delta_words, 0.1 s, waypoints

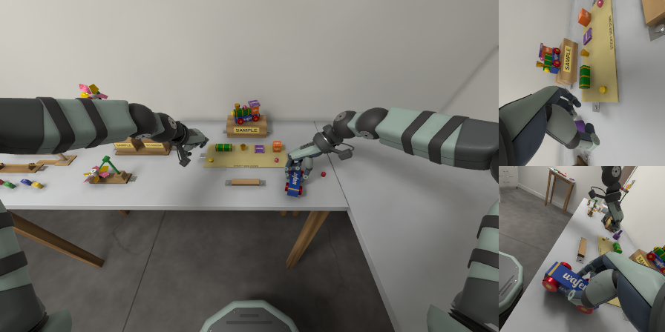R 137 430 353, -11 93 -35, -95 0 30, 16, tips 13 18 104, 13 56 105, 6 36 54, -8 34 49. L -186 426 466, -26 94 21, -64 -1 -77, 22, tips 14 -15 90, 13 -64 91, 5 -37 62, -8 -34 55. Base. Head 0 47. Camera 474, 0 73 68, 100 0 0

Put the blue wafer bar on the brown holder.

R left 9 up 15 away 1 cw 5 close 14t501515496i502484495m500500499r500501498 L left 1 close 1t499501500i500499500m500500500r500500499 B499499500 E496500
